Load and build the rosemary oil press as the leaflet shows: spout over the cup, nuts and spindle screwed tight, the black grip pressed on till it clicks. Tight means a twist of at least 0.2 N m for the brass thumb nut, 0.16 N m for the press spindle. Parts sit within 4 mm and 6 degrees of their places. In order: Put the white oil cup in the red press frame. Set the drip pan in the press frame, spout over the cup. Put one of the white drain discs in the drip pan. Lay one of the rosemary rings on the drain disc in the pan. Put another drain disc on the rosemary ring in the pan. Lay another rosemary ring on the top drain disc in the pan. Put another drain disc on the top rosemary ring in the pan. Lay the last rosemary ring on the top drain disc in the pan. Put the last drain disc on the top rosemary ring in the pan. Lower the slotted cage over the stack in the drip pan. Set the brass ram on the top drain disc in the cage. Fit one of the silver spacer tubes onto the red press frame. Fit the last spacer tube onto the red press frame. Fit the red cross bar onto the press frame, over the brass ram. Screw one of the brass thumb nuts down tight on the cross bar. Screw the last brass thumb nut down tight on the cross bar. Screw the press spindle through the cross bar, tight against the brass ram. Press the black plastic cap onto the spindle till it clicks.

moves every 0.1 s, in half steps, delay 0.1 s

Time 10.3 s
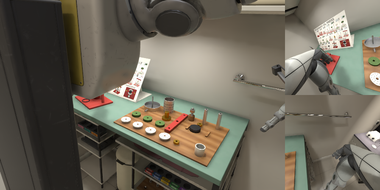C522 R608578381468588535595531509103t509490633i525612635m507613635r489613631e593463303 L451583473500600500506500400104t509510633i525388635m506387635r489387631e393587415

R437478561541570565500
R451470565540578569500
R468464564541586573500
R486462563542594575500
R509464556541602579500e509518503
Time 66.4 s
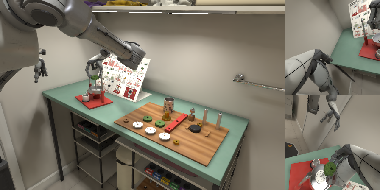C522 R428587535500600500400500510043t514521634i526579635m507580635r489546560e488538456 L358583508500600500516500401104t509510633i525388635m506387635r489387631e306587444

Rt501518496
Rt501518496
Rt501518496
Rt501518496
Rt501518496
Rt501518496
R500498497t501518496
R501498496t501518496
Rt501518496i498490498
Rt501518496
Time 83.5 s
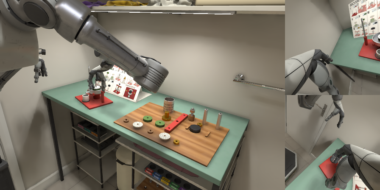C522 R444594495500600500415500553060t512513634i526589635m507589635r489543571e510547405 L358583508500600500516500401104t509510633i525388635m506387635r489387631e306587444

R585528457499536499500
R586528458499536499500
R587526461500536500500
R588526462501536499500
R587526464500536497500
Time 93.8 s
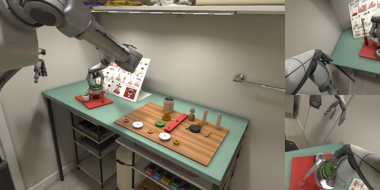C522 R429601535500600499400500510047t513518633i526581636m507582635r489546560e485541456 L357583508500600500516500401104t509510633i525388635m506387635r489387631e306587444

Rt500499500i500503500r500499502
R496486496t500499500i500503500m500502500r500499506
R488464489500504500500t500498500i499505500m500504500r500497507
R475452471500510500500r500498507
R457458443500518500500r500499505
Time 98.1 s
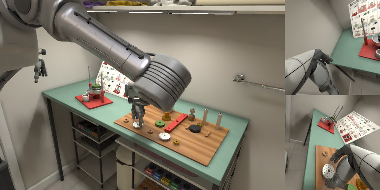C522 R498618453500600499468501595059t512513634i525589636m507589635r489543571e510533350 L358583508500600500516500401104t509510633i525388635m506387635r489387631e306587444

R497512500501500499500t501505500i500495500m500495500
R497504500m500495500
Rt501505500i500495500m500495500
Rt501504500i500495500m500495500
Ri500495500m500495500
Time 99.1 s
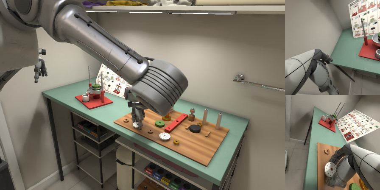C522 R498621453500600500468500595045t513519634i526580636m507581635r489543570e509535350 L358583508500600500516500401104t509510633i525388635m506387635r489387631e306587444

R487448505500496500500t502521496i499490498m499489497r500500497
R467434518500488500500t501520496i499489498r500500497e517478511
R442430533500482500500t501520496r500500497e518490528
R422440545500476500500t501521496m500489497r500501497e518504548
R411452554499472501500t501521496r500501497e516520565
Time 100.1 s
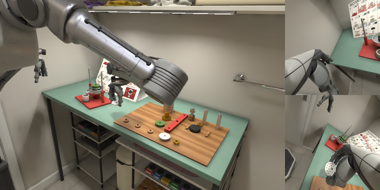C522 R465599473500600500436500577043t514520634i526579635m507580635r489545561e514542378 L358583508500600500516500401104t509510633i525388635m506387635r489387631e306587444

R406478562499470501500t501521496
R407478564501468501500t501521496
R407478564501468501500t501521496
R409478565500470500500t501521496
R411478568500470500500t501521496
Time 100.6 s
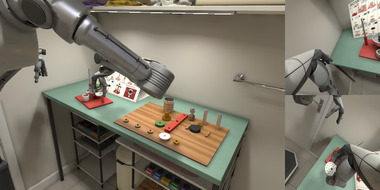C522 R440594490500600499416501555043t514520634i526579635m507580635r489547560e509548410 L358583508500600500516500401104t509510633i525388635m506387635r489387631e306587444

R414478570501470501500t501521496
R419478575501470501500t501521496
R425478580501470501500t501521496e444486620
R433480585501470501500t501521496e440478616
R453480593501470501500t501521496e441466609
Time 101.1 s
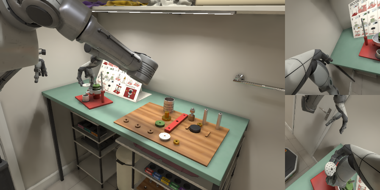C522 R419589511500600499404501529043t514520634i526579635m507580635r489547560e496545442 L358583508500600500516500401104t509510633i525388635m506387635r489387631e306587444

R480480597501470501500t501521496e445456599
R522484584501472499500t501521496
R554488565503474500500t501521496
R565496539501478501500t501521496
R557506521501484501500t501521496
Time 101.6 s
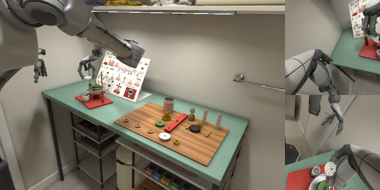C522 R420586532501600499400501505043t514520634i526579635m507580635r489547560e488535458 L357583508500600500516500401104t509510633i525388635m506387635r489387631e306587444

R537514510501490499500t501521496
R517518502t501521496
R504512498t501521496
Rt501521496
Rt501521496m500490498
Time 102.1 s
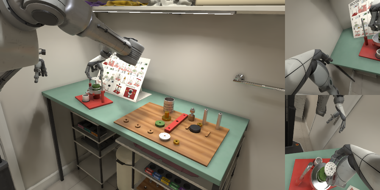C522 R428589535500600500400500496043t514520634i526579635m507580635r489547560e487534460 L357583508500600500516500401104t509510633i525388635m506387635r489387631e306587444

Rt501521496
Rt501521496
Rt501521496
Rt501521496
Rt501521496
Rt501521496
R501498496t501521496i498490498
Rt501521496
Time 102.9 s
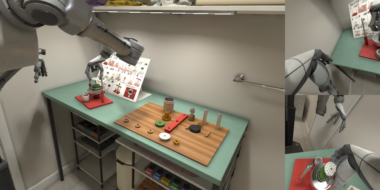C522 R429589535500600500400500497043t514520634i526579635m507580636r489547560e487534460 L357583508500600500516500401104t509510633i525388635m506387635r489387631e306587444

Rt501521496
Rt501521496
Rt501521496
R500500497t501521496
R501502499t501521496
R501508499t501521496
R500516497t501521496
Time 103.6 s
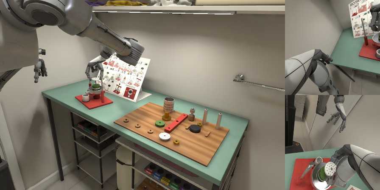C522 R429590535500600500400500497043t514520634i525579635m507580636r489547560e487534460 L357583508500600500516500401104t509510633i525388635m506387635r489387631e306587444

R500526497t501521496
R500532497501498501500t500521496
R501530499t500521496m500489497
R500522497t500521496
R500512497t500511498i500495499m500495498
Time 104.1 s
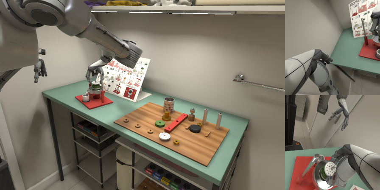C522 R429597535500600500400500496043t514520634i525580635m507581636r489547560e485537459 L357583508500600500516500401104t509510633i525388635m506387635r489387631e306587444

R500506497t500501500i500500501m500500501
Rt500499500i500501500m500501500
hold
Rt500499499i500500499m500500499
Rt500499500i500501500m500501500
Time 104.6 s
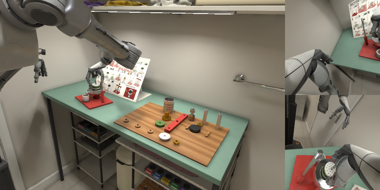C522 R429599535500600500400500496047t513518634i525581636m507582636r489547560e484538459 L357583508500600500516500401104t509510633i525388635m506387635r489387631e306587444

Rt499497500i500504500m500504500
hold
Rt500499500r500499502
R497486494500502500500t500498500i500502500m500502500r500497506
R493466490500504500500t500497500i500504500m500503500r500497507
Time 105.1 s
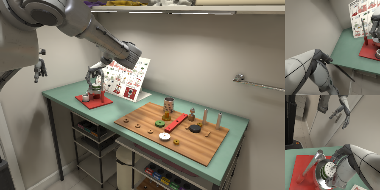C522 R429599535500600500400500496054t513516634i526585636m507586636r489546561e485538459 L357583508500600500516500401104t509510633i525388635m506387635r489387631e306587444

R479454472500510500500r500498507
R462456447500520500500m500502499r500499505
R464470422500528500500r500500504
R484488403499532501500r500500502
R514504398499532501500
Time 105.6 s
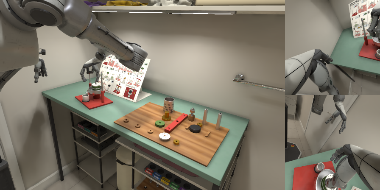C522 R422589523500600501401500513060t512513634i526589635m507589635r489544571e495541446 L357583508500600500516499401104t509510633i525388635m506387635r489387631e306587444

R541514404499532501500
R561520415499532501500
R573522426499532501500
R579522431499532501500
R583522435500532500500
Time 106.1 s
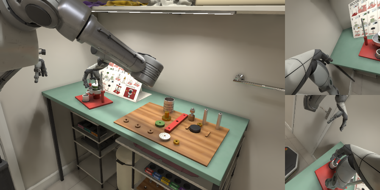C522 R436593500500600500409499542060t512513634i526589635m507589635r489544571e508546416 L358583508500600500516500401104t509510633i525388635m506387635r489387631e306587444

R586522441499532499500
R588522445499532499500
R588520448500532500500
R591520451500532500500
R592520452499532499500
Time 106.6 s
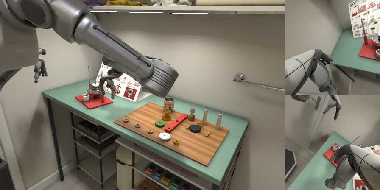C522 R460599485499600501426499567060t512513634i526589635m507589635r489544571e515542388 L358583508500600500516500401104t509510633i525388635m506387635r489387631e306587444

R592520455499532499500
R592522455500532497500
R592522455501532499500
R594520456500532500500
R594518459499532499500
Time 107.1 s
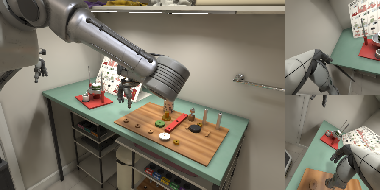C522 R485605473499600501449499586060t512513634i526589635m507589635r489544571e516534368 L358583508500600500516500401104t509510633i525388635m506387635r489387631e306587444

R595520460500532497500
R595520460500532497500
R591518462500530497500
R585518465499530499500
R577516468500526500500
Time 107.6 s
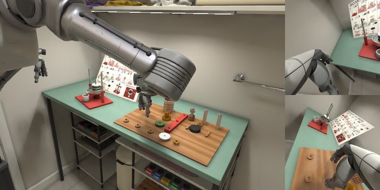C522 R511610463500600500475500597060t512513634i526589635m507589635r489544571e515529357 L358583508500600500516500401104t509510633i525388635m506387635r489387631e306587444

R566514474501522499500e491504480
R549510480500518497500
R538506486500514497500
R522502491500508497500
R507500496500504500500
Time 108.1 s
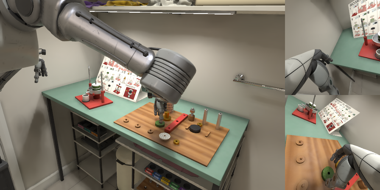C522 R526614458500600500492500600060t512513634i526589635m507589635r489544571e514529353 L358582508500600500516500401104t509510633i525388635m506387635r489387631e306587444

hold
hold
hold
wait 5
R496498502
hold
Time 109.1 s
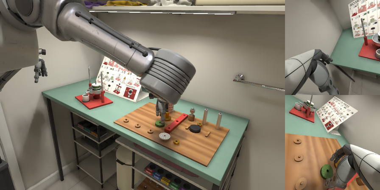C522 R526614458499600500493500600060t512513634i526589635m507589635r489544571e514530354 L358583508500600500516500401104t509510633i525388635m506387635r489387631e306587444

hold
hold
R497516500
R497532500499502499500
R497532500
R497522500t500502500i500498500m500499500
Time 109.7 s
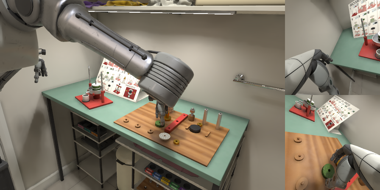C522 R526619458500600500494500600060t512513634i526589635m507589635r489544571e512534355 L358583508500600500516500401104t509510633i525388635m506387635r489387631e306587444

R496512499t501505500i500495500m500495500
R496504499
R499500499501500499500t501504500i500495500m500495500
R499498499t501504500i500495500m500495500
Ri500495500m500495500
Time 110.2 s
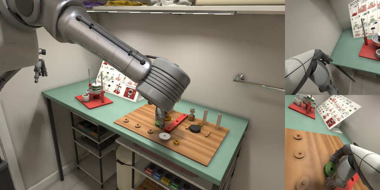C522 R526621458500600500494500600049t513518634i526583636m507584635r489544571e511535355 L358583508500600500516500401104t509510633i525388635m506387635r489387631e306587444

Rt501504500i500495500m500496500
Rt499500500i500499500m500501500
Rt500507499i500497499m500498499r500500499
Rt501515498i499494499m500494499r500500497
Rt501519496i499491498m500491498
R497494500t501518496r500500497
R489476503500496500500t501519496i499489498m500490497r500500497
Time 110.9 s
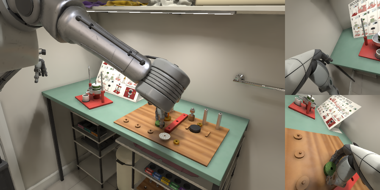C522 R526621458500600500494500600043t514521634i526580635m507581635r489544569e511535355 L358583508500600500516500401104t509510633i525388635m506387635r489387631e306587444

R478456506500492500500t501518496r500500497
R450448516500486500500t501518496r500500497
R423452526500478500500t501518497r500501497
R405458534500472500500t501519496m499491498r500501497
R399464537500470500500t501519496r500501497
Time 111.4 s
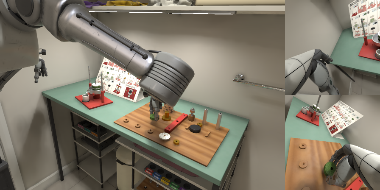C522 R514611462501600500481500598042t514521634i526579635m507580635r489544563e514531356 L358582508500600500516500401104t509510633i525388635m506387635r489387631e306587444

R399470537500470500500t501519496r500501498
R398474538499470501500t501519496m500491498
R398476538499470501500t501519497r500502499
R398476541501468501500t501519496
R399474543501468501500t501519496
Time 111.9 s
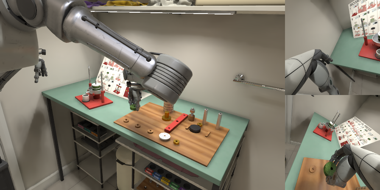C522 R488604472501600500455501589042t514521634i526579635m507580635r489546561e515537368 L358583508500600500516500401104t509510633i525388635m506387635r489387631e306587444

R398474544500470503500t501519496
R399474545499470501500t501519496
R402476545500470500500t501519496
R404476547500470500500t501519496
R402474548501468501500t501519496e482528598
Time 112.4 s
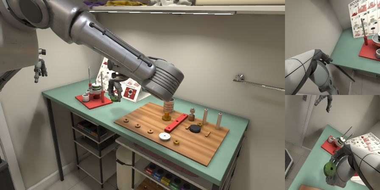C522 R462598484501600500432501573042t514521634i526579635m507580635r489547560e514544390 L358583508500600500516500401104t509510633i525388635m506387635r489387631e306587444

R402474551501468501500t501519496
R405474554500470500500t501519496
R410476558499470501500t501519496
R411476562500470503500t501519496
R417476567501470501500t501519496
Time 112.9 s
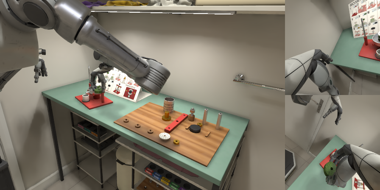C522 R437592499501600500414501551042t514521634i526579635m507580635r489547560e507547419 L358583508500600500516500401104t509510633i525388635m506387635r489387631e307587444

R424474574501470501500t501519496
R440476581500470500500t501519496
R459476590500472500500t501519496
R487478590501472501500t501519496
R514482582501474501500t501519496
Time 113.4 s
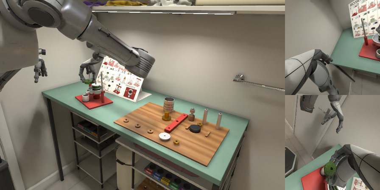C522 R422587521501600500403501525042t514521634i526579635m507580635r489547560e495539449 L357583508500600500516500401104t509510633i525388635m506387635r489387631e306587444

R533488564503480500500t501519496
R537496546503484500500t501519496
R528506523501490499500t501519496
R513512510501496499500t501519496
R503510500t501519496
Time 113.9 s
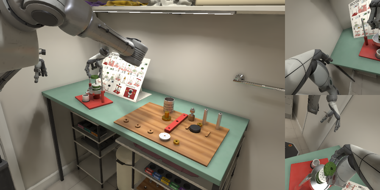C522 R429586535500600500400500510042t514521634i526579635m507580635r489547560e490534457 L358583508500600500516500401104t509510633i525388635m506387635r489387631e306587444

Rt501519496
Rt501519496
Rt501519496
Rt501519496
Rt501519496
Rt500519496
Rt500519496
Rt500519496
R501498496t500519496
Rt500519496
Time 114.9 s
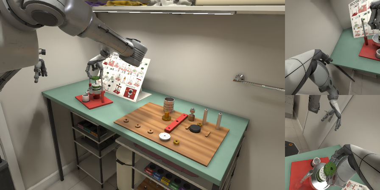C522 R429587535501600501400500510042t514521634i526579635m507580635r489547560e490535457 L357583508500600500516500401104t509510633i525388635m506387635r489387631e306587444

Rt500519496
Rt500519496
Rt500519496
Rt500519496
R500500500499500501500t500519496
R500506500t500519496
R501514499t500519496
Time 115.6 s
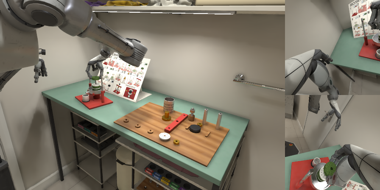C522 R429588535500600500400500510042t514521634i526579635m507580635r489547560e490535457 L357583508500600500516500401104t509510633i525388635m506387635r489387631e306587444

R500522497t500519496
R500528497t500519496
R501526499500500500500t500519496
R500518497t500519496m500491497
R500510497t500510499i499495500m500495499
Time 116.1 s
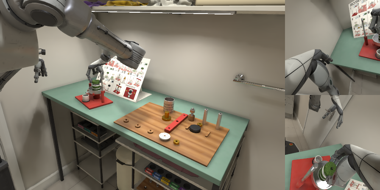C522 R429595535500600500400500510042t514521634i526579635m507580635r489547560e488538456 L357583508500600500516500401104t509510633i525388635m506387635r489387631e306587444

R500506497t500499500i500499500m500499500
Ri500501500m500501500
Rt500499500
Ri500501500m500501500
Rt500499500m500501500
Rt500497500i500503500m500503500
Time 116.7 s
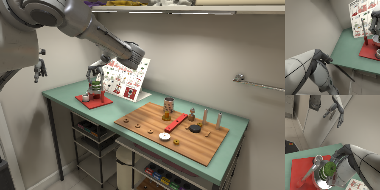C522 R429596535500600500400500510047t513519634i526582636m507582635r489547560e488538456 L357583508500600500516500401104t509510633i525388635m506387635r489387631e306587444

Ri500503500m500503500
hold
R498496496r500498504
R491478492500502500500t499497500i500504500m500503500r500499505
R484458482500504500500m500504500r500499506
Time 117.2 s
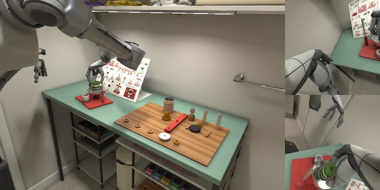C522 R429594535500600500401500510053t513516634i526585636m507586635r489545564e489538456 L358583508500600500516500401104t509510633i525388635m506387635r489387631e306587444

R470456456500510500500m500503500r500499506
R461466428500516500500
R472484405499520501500t500499500i499501500r500498504
R496500394499522501500
R524512393499522501500
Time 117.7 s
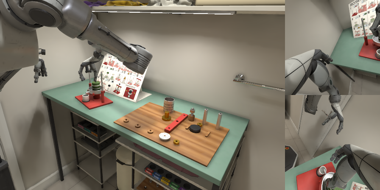C522 R423587516500600500403500525059t512513634i525589636m507589635r489543571e498542442 L357583508500600500516499401104t509510633i525388635m506387635r489387631e306587444

R545518400499522501500
R560522408499522501500
R565522413500522500500
R570520417500522500500
R575520420497522500500
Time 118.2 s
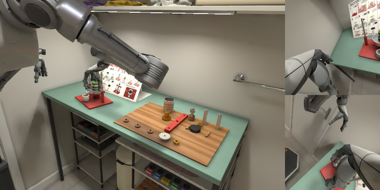C522 R438592492499600501410499545059t512513634i525589636m507589635r489543571e511545411 L358583508500600500516500401104t509510633i525388635m506387635r489387631e306587444

R580522424497522500500
R581522428500522500500
R581522431500520500500
R583520433499522499500
R584520434499522499500e509456404
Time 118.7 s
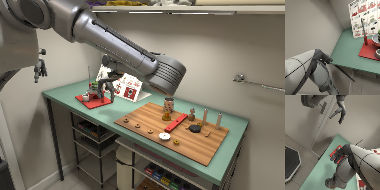C522 R460598473499600500421499562059t512513634i525589636m507589635r489543571e518536381 L358583508500600500516500401104t509510633i525388635m506387635r489387631e307587444

R586520435499522499500
R587520437499522499500
R589520438501522499500
R589520441501522499500
R589520441499522499500
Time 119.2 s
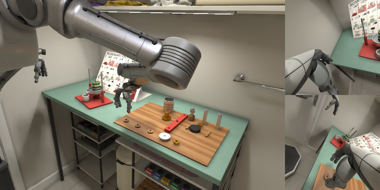C522 R484604456499600501436499576059t512513634i525589636m507589635r489543571e519521359 L358583508500600500516500401104t509510633i525388635m506387635r489387631e306587444

R589520441499522499500
R589520441499522499500
R590518442499522499500
R592518444499522499500
R588518448501522499500
